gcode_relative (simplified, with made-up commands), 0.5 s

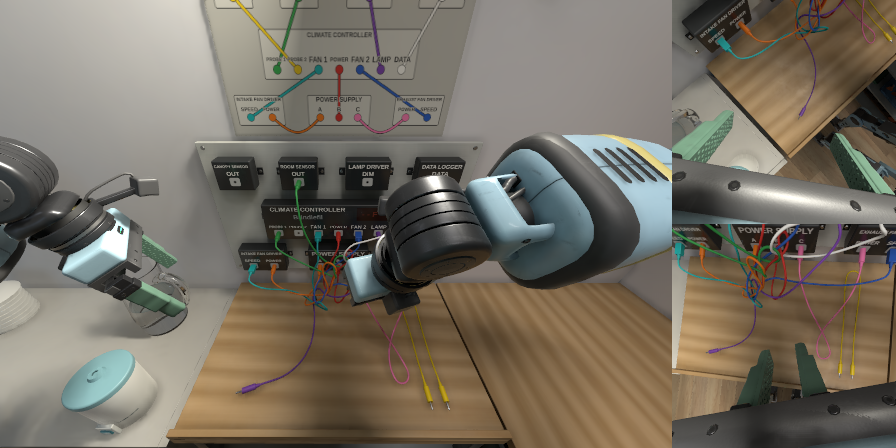R 422 -57 278, 40 13 -91, 30 -95 0, 26. L 428 269 302, 22 -30 -93, -81 -58 0, 110. Base. Head 0 34. Camera 179 0 579, 83 0 -55, 0 -100 0

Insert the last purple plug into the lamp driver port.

T1 G91 G1 X-24.2 Y89.5 Z-62.5 A1.6 B-5.5 C31.6 S26.5
